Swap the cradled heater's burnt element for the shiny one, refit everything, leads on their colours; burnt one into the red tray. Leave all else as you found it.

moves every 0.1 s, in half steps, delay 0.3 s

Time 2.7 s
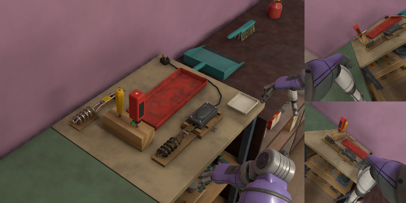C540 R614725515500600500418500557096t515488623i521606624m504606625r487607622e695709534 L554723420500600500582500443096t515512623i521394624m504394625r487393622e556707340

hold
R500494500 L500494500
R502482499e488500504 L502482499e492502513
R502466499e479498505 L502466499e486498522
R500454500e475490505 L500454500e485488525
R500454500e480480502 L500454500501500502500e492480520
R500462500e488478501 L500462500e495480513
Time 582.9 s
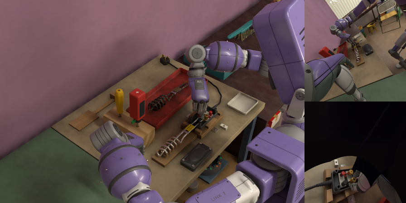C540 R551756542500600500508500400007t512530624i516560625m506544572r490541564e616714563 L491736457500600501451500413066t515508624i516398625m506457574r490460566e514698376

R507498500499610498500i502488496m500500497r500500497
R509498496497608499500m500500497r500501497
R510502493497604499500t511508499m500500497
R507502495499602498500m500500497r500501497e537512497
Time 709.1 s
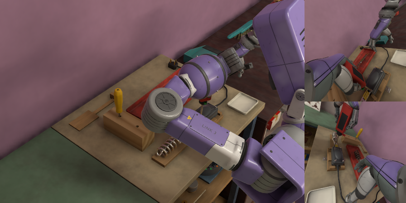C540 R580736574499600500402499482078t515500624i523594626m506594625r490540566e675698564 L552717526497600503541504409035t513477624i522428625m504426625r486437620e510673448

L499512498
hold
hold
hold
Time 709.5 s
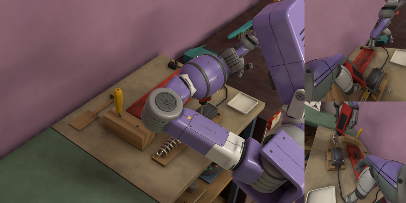C540 R580736574499600500402499482078t515500624i523594626m506594625r490540566e675698564 L552717526497600503541504409035t513476624i522427625m504425625r486437620e510673447

hold
Li498536485r501495501
hold
hold
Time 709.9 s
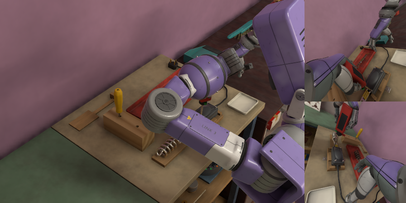C540 R580736574499600500402499482078t515500624i523594626m506594625r490540566e675698564 L552717526497600503542504409035t514477624i522427625m504426625r486438620e510673447

Lt503445467i499538485r501491503
L501510502
Lt497445467m502516494r500486504
hold
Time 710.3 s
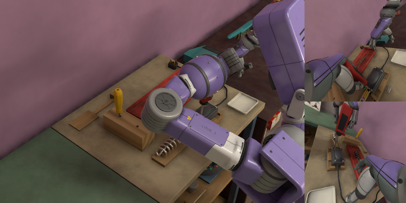C540 R580736574499600500402499482078t515500624i523594626m506594625r490540566e675698564 L551717525497600503543504410034t523476624i520426625m503429624r487443619e510673447

hold
Lt495445467
hold
hold
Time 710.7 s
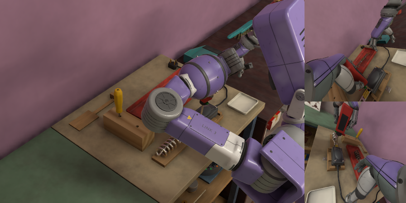C540 R580736574499600500402499482078t515500624i523594626m506594625r490540566e675698564 L551717525497600503544504410034t523476624i522426625m503429624r487443619e510673448

L501508502498502501500t494445466r500487504
L501502502498494501500
L499496503500488500500
L499492503500486500500t495445467
L499488503500484500500
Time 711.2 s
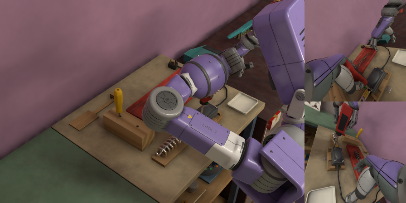C540 R580736574499600500402499482078t515500624i523594626m506594625r490540566e675698564 L551717525496600502546504411034t522476624i522426625m504429624r487442619e510673448

L501488502501484502500i497538485m501519493r501492502
L502488499501488502500t499446468i497537485m501520493r501494501
hold
hold
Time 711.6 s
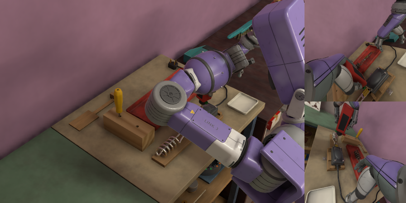C540 R580736574500600500402500482078t515500624i523594626m506594625r490540566e675698564 L551717526496600501559503419035t516476624i523426625m504426625r487437621e512671452

hold
L502496499
L502500499
L500500500500496500500t501447469r502498501
L500500500500488500500
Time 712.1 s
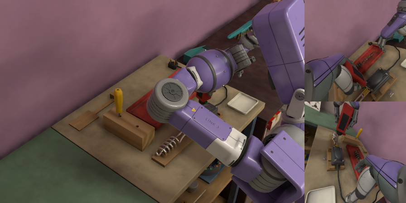C540 R580736574500600500402499482078t515500624i523594626m506594625r490540566e675698564 L551717526496600502563504422035t514476624i523426625m504425625r487436621e514670453

L500500500498486501500m501522492r502500500
L500500500498486501500
L500500500498484501500
L500498500497484499500t506447470i497535486r502505499
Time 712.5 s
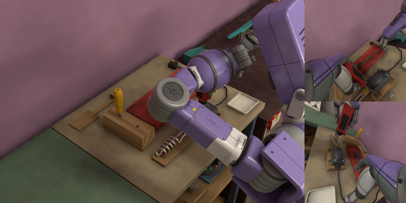C540 R580736574499600500402499482078t515500624i523594626m506594625r490540566e675698564 L551717526496600502567504426035t511476623i523427625m505425625r486435621e514670455

Lt508447470r502508498
L501498497t510447470i497534486m499523492r502510497
Lt511447470r502508498
hold
